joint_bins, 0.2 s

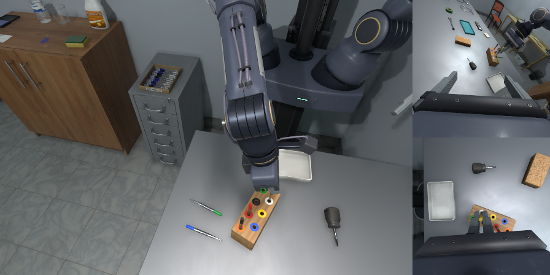R joints -22 65 -1 58 3 63 93, 572 72 129, -9 33 -94, 96 29 1, 7. L joints 45 2 -12 134 68 55 59, 352 321 220, 73 -45 -50, -30 -88 36, 110. Torso joints 519. Camera 888 74 632, -57 -32 -75, -45 89 -3

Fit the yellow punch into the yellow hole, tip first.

128 129 128 113 128 142 129 0 128 128 128 128 128 128 128 255 128
